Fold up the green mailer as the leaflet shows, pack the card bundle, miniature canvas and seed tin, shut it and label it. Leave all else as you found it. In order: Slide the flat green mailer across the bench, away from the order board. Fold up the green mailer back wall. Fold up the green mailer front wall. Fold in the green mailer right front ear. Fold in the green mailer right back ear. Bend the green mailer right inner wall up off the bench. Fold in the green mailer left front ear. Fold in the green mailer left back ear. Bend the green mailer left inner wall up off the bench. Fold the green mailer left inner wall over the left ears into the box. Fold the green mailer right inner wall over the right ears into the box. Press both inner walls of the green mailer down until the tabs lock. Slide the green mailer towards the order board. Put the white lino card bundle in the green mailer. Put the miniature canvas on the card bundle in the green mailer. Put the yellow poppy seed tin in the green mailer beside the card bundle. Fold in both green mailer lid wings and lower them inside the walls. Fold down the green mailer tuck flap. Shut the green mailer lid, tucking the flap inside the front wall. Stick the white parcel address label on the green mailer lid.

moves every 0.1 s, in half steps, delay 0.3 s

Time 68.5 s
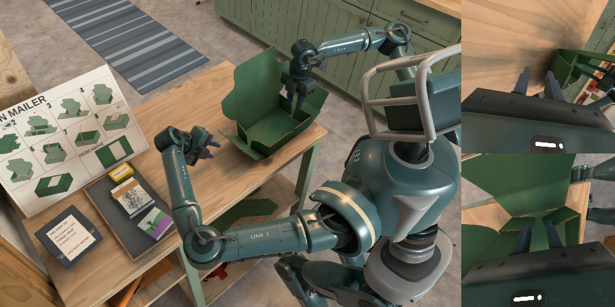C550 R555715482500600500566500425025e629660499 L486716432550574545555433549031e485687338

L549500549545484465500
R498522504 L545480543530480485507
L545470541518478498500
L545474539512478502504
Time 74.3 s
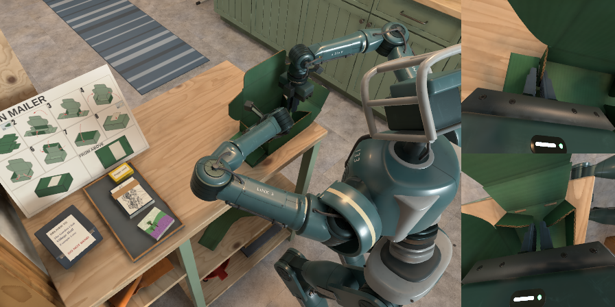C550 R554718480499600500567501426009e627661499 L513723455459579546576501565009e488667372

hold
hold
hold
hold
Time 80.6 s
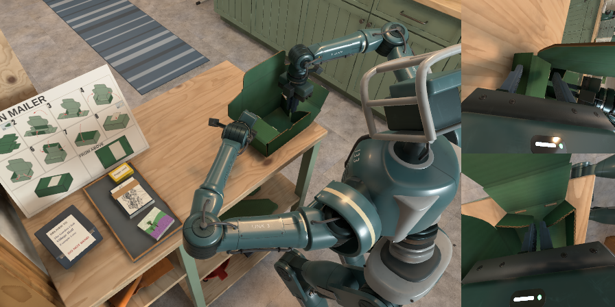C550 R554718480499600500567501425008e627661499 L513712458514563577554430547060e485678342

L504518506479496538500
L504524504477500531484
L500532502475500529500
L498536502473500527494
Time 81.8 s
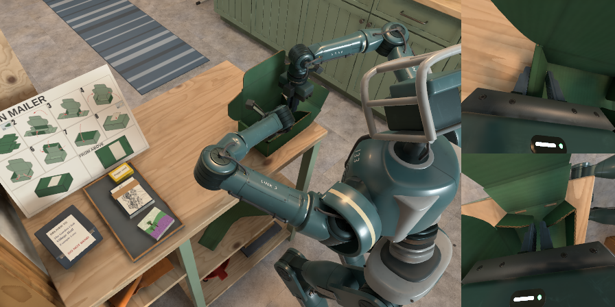C550 R554717480499600500567501425009e627661499 L514725458459579545574501567028e491663376

L490500492498500500490
L490498494498500500490
L492496496496500502491
L494496498496500502492
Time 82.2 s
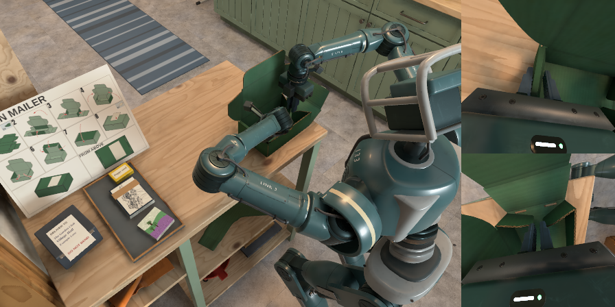C550 R554717480499600500567501425009e627660499 L513725457461579546575498566020e491662374

L496498498498500504493
L498498500500500502495
L498498500500500502495
L500498500500502500495
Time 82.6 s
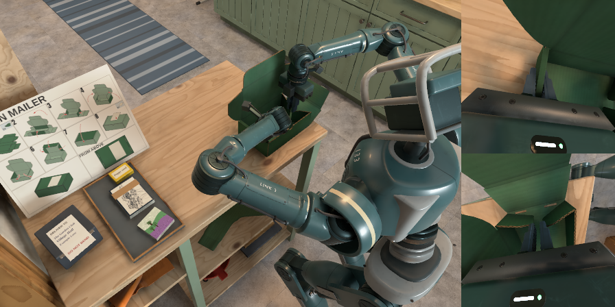C550 R554717480499600500567501425009e627660499 L512724457461580546575499567010e490662373

hold
hold
L500496502502502498510
L500496502502502498505
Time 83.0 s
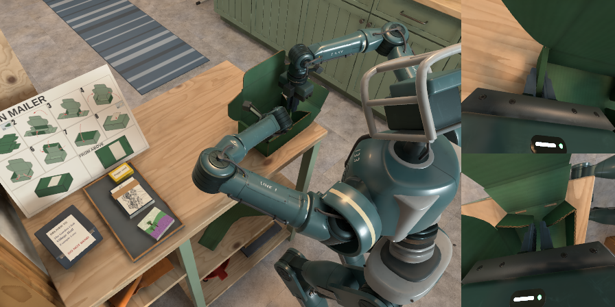C550 R554717480499600500567501425009e627660499 L512725456459580545574500567009e491662373

hold
L500502500
L500504500500500500506
L498502500496500502500
L496502498494500506500
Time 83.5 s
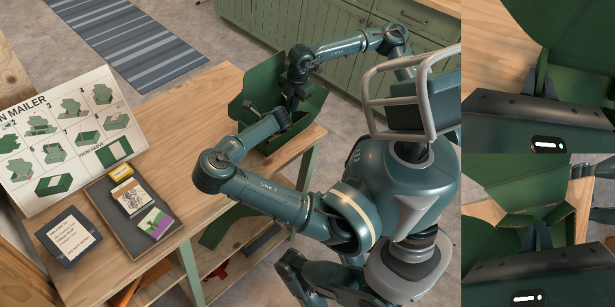C550 R554717480499600500567501425009e627660499 L512724456460580546575499566014e490662373

L492502496494500508500
L492504496494500506500
L494502496496500504500
L494506496
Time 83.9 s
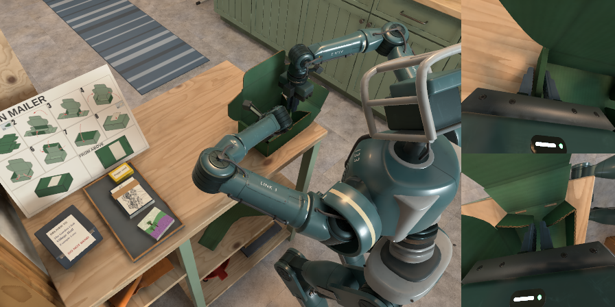C550 R554717480499600500567501425009e627660499 L512724456459580544575502566020e491661373

L494514496
L494522496
L494520496
hold
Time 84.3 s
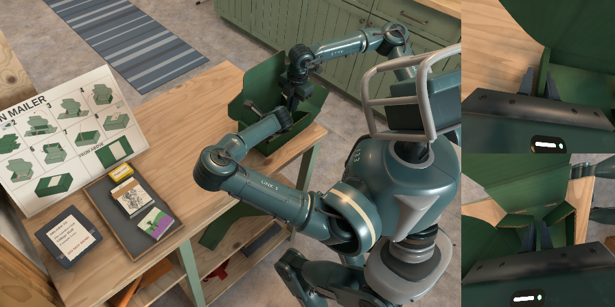C550 R554717480499600500567501425009e627660499 L511724455456579543575506566020e491661374

hold
L494512498
L494514498
L494524498
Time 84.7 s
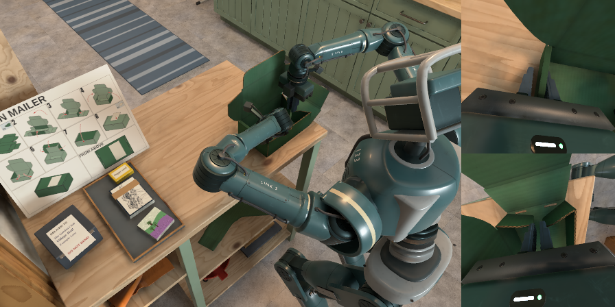C550 R554717480499600500567501425009e627660499 L511726455456579543575506566020e491662374

L494534498
L494542498
R502508502498500498503 L494546498
R512466512496492500503 L492544498
R525418527494482506490
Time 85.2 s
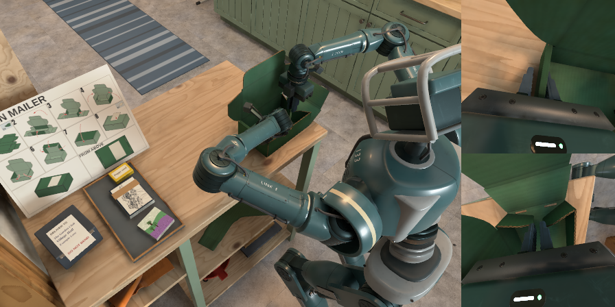C550 R554717480499600501567501425009e627660499 L511726455457580543575505566020e491662374

R535400545492462516500
R541418557491444524500 L490536498
R539454561495432530500 L492522500502498506500
R533484557499428532506 L494506504504498506493
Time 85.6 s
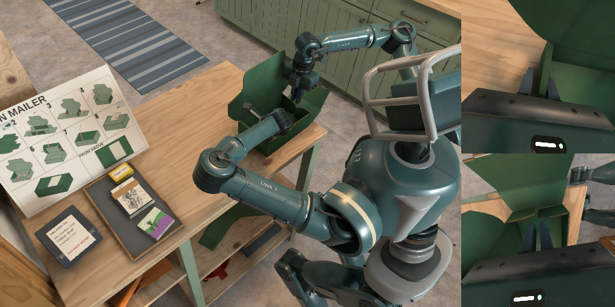C550 R557706483495600498573502432005e631659499 L511727455459581542575504566020e490663374

R527500551505426534500e572540510 L498506506508498504500
R527506549507426534507 L500510508508498502500
R527508545507426536500 L500514506506498502500
R527510547507426536504
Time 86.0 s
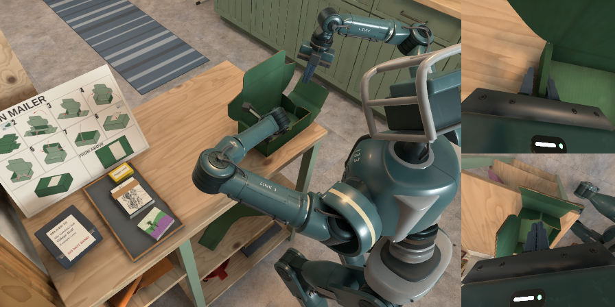C550 R565698495477597488594519473002e648664503 L512726455460582542575503566014e490663374

R531512547505426536500
R533520547501432538511
R539548545485454542500
R541576539465480543517
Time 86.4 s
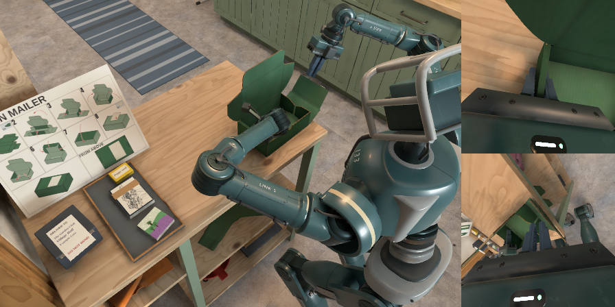C550 R571699505462589476587543524006e661673504 L512726456461581544575500566013e490663373

R518596514451504535500e554560485
R492596486449518525500
R484564480466516513500
R494526492486506504500
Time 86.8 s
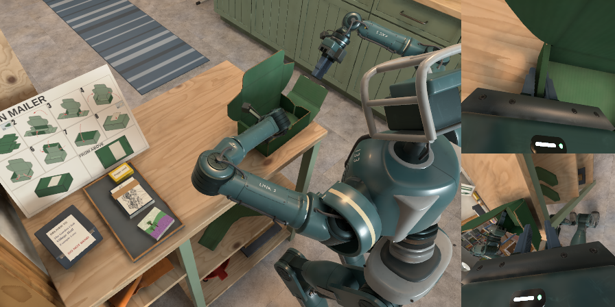C550 R579711513446569452561571534031e671685502 L512726456461581544575500566013e490663373

R498504498498500502500
R498502500
hold
hold
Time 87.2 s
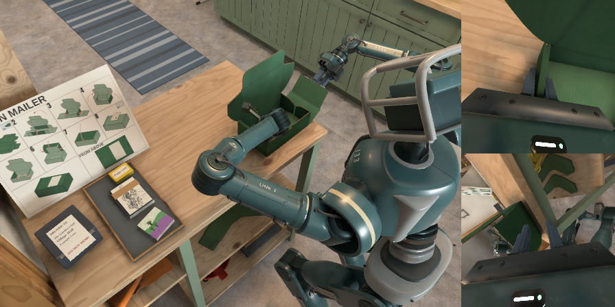C550 R577721510437553444556582514032e675692501 L512726456461580544575500566013e490663373

R474502481496502504507
R447500461494504510514
R437494449496510514500
R443484451498516514509
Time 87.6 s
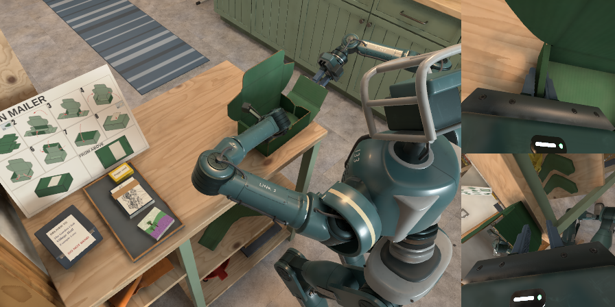C550 R577721510436553444556582513032e675692501 L512726456461581544575500566013e490663373

R451476453502518512500
R457472459504520510500
R461472465510526508500e516478496
R465476471516528506503
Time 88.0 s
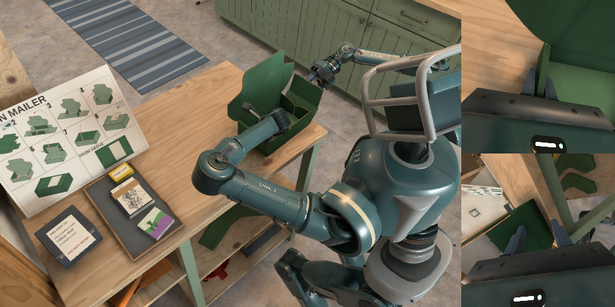C550 R565719499427545448549587507052e674694501 L512726456461580544575500566013e490663373

R469480475526526499500
R471488477536520493500
R472496481556508487500
R472502489574498478505
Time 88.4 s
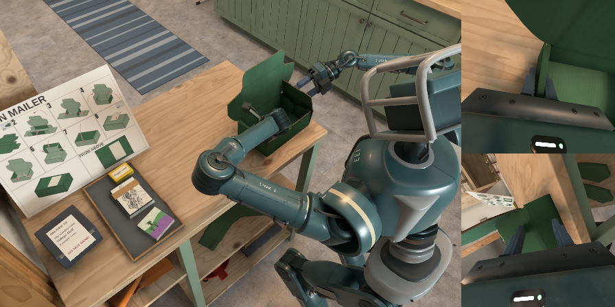C550 R556713492417547470547588509055e676689500 L512726456461580544575501566013e490663373

R474506495579496470500
R480508496575500468500
R488514500561504469500
R494516500547506471493
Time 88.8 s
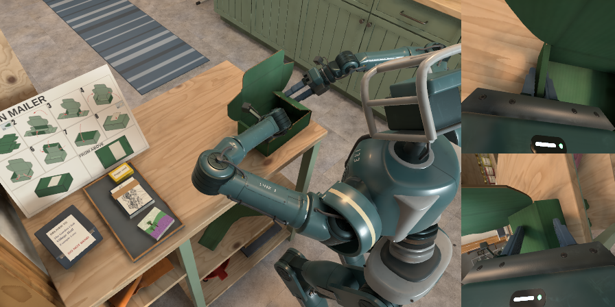C550 R552712488422563494556573541059e670682502 L512726456460580544575501566013e490663373

R496522502535504471500e434462499
R496526502529502471484
R498532504527500469500
R500538502523498471495
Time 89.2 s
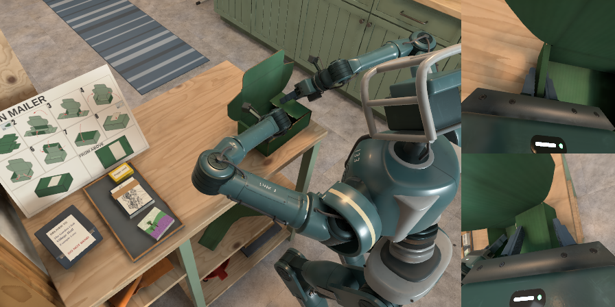C550 R550714487437574524568538562054e655672504 L512726456460581544575501566013e490663373

R500544502519500474500
R500542504516500480497
R502536504512500484500
R502532504506500488489
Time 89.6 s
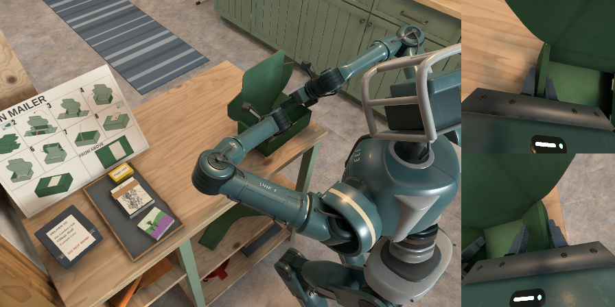C550 R550719488452578539573511567040e643666503 L512726456461580544575500566013e490663373

R504518506
R504512504498500498490
R506506506498500500490
R504504506498500502490
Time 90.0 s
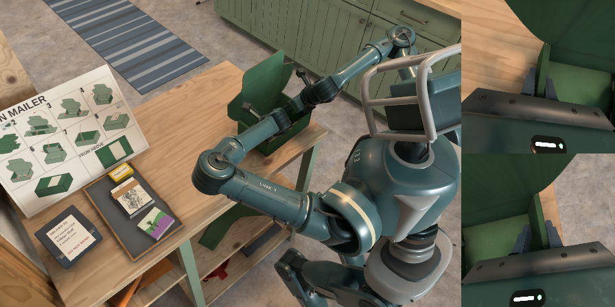C550 R551724489460579546574498567028e636666502 L512726456460580544575501566013e490663373

R504500506498500500491
R502498504498500500493
R500498502498500500495
R498496500
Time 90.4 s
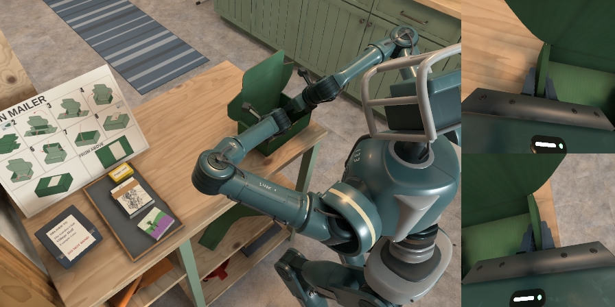C550 R553725491459579545574500568011e638666503 L512726456461581544575500566013e490663373

hold
hold
hold
R500500500498500500510
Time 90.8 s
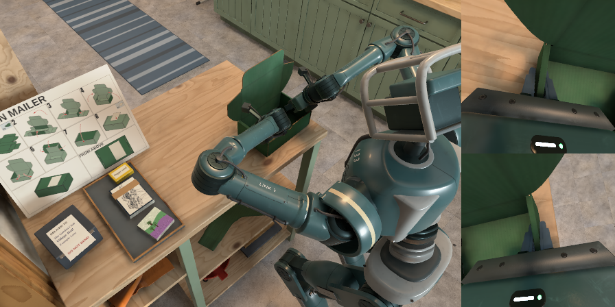C550 R553724491459580545574499568008e639666503 L512726456461581544575500566013e490663373

R498500500498500500505
hold
R500502502
R502502502500502500506
R502502504502502498500
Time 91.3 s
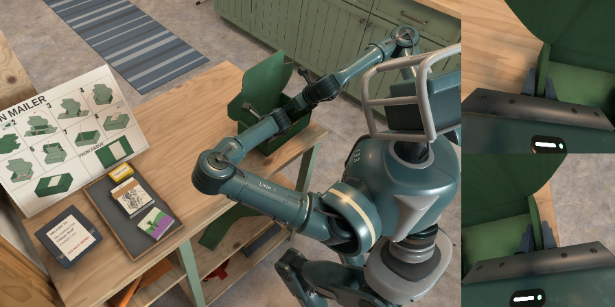C550 R552724490459580545573499568018e639666503 L512726456461580544575500566013e490663373

R504502506506500494500
R506502508506500492500
R506502508506500492500
R506504506
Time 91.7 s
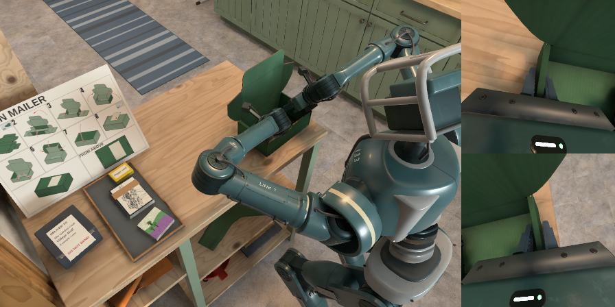C550 R553724491460580545574499567020e638666503 L512726456461581544575500566013e490663373

R504506506
R502514504
R502522504
R504522504
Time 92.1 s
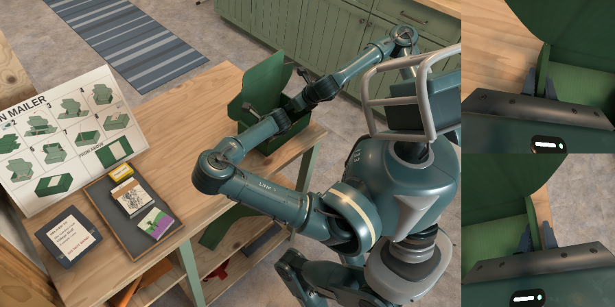C550 R554724492463580548574493567020e637665502 L512726456461581544575500566013e490663373

hold
hold
hold
R502522504
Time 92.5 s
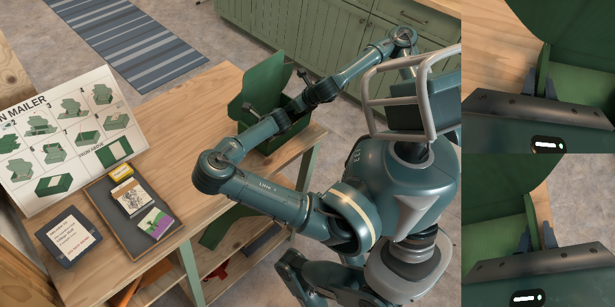C550 R554726492463579548573494568020e637666503 L512726456460580544575501566013e490663374

R502534504
R502542504
R502546504
R502546506
hold
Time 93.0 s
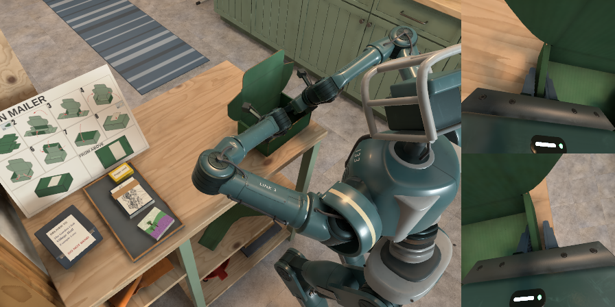C550 R554726492463580548574494567020e637667503 L512726456460580544575501566013e490663374

hold
R500538508
R498520506508500504500e492502498
R496504504506500506493
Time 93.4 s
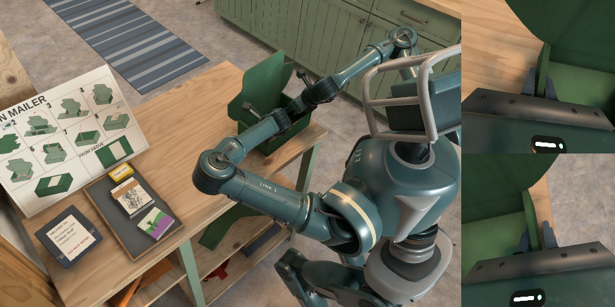C550 R554727491464581545573495568020e637667503 L512726456460580544575501566013e490663374

R494504500504500508500
R492510498502502510500
hold
R496514500
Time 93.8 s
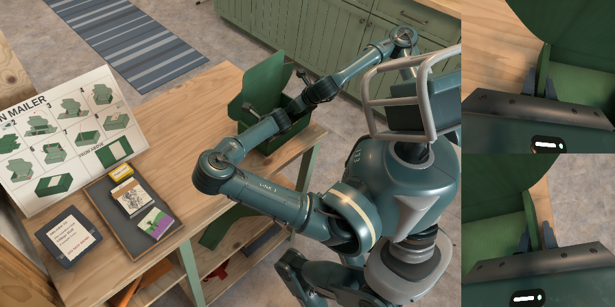C550 R554727491464582544573496568018e638666503 L512727456460581544575501566013e490663374

hold
hold
hold
hold
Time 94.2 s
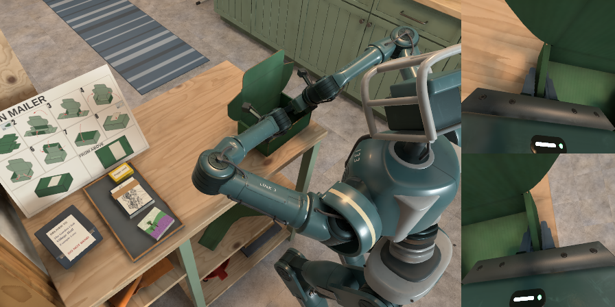C550 R553726491461581544574499568013e639667503 L512726456460580544575501566013e490663373

R494502500502500502507
R494492498502500504503
R494490498502502504500
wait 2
R500500502502500500492
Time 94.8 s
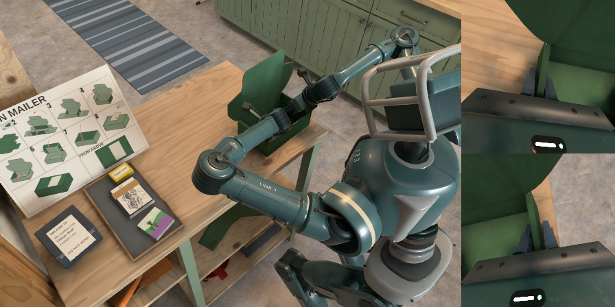C550 R553726491460580543573500568018e639667503 L512726456460581544575500566013e490663373

R500498504
R498496500500500500495
R498496500500500500495
R498496500
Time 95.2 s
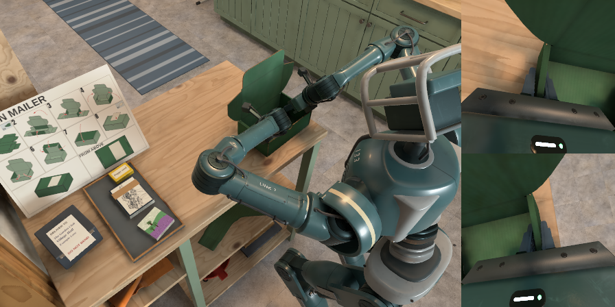C550 R553725491460580545574500567009e639666503 L512726456460581544575501566013e490663373

hold
hold
hold
R500498502
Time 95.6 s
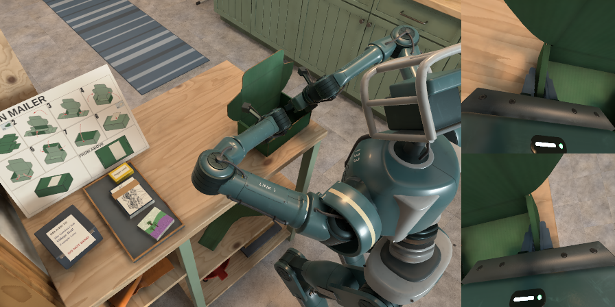C550 R553724491460580545574499567008e639666503 L512726456461580544575500566013e490663373

R500498502498500502510
R502498504502500502505
R504498506508500500510
R506502506512500498500
R506502506510500498500
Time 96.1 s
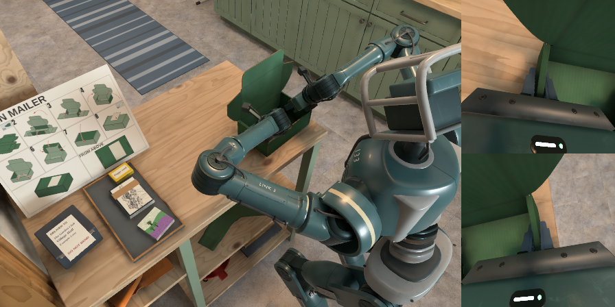C550 R553724491460580545574499568014e639666503 L512726456461580544575500566013e490663373

R506502506508500500500
R506502504
R504506504
R502510504
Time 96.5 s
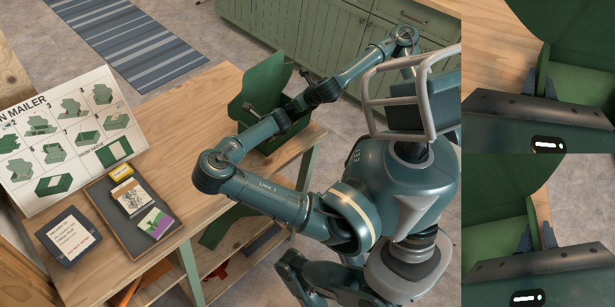C550 R554723492460576551574494567020e638665502 L512726456460581544575501566013e490663374

R502516504
R502518504
hold
hold
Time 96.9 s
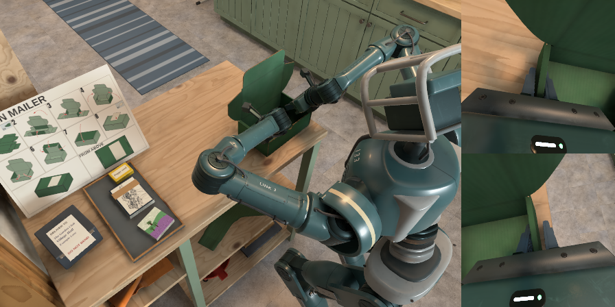C550 R554724492459575552573494568020e638665503 L512726456460581544575501566013e490663374

hold
R502522504
R502530504
R502538504
R502542504
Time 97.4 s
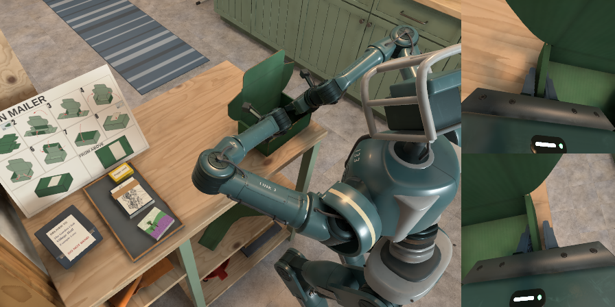C550 R554725492459576551573494568020e638666503 L512726456460580544575501566013e490663374

R502542506
hold
hold
hold
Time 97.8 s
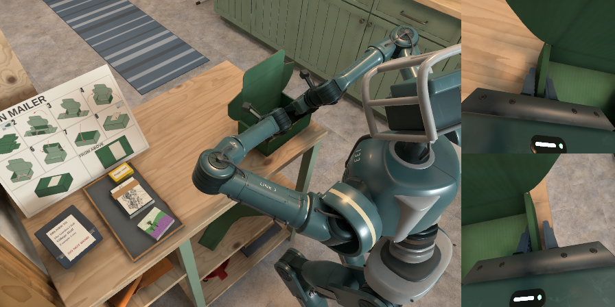C550 R554726492459576550573494568020e638667503 L512726456460580544575501566013e490663374

R498542510508502502500
R496546514
R496548514
R496546514508502502503
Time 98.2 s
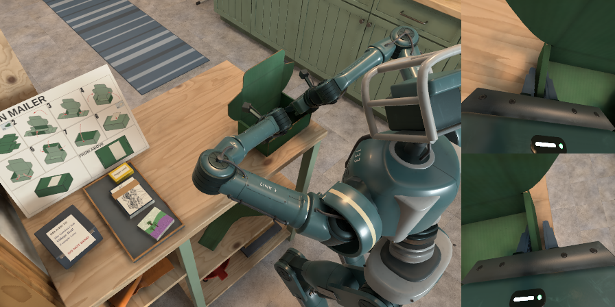C550 R554726491460578549573495568020e638667503 L512726456460580544575501566013e490663374

R494546512
R492546512
hold
hold
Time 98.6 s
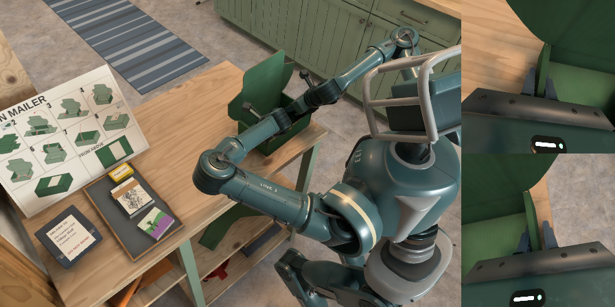C550 R554726491460577549573496568023e639667503 L512726456460580544575501566013e490663374

R492546512
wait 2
R492536510510502500497
R494526508
R494514506
R496502504
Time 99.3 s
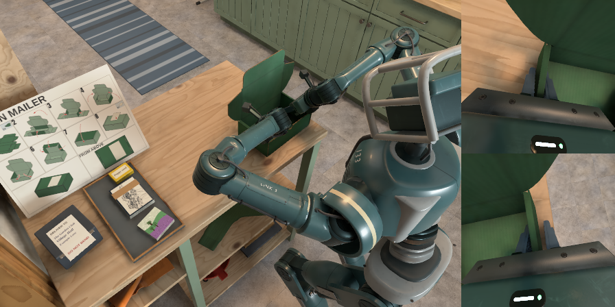C550 R554726491459578548573496568023e639667503 L512726456460580544575501566013e490663374

R496496504
R496490504
R498492504
R498496502
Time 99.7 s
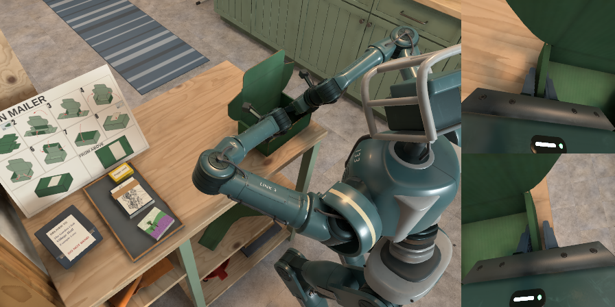C550 R554725491460578549573495568020e638667503 L512726456460581544575501566013e490663374

hold
R500500502
hold
hold
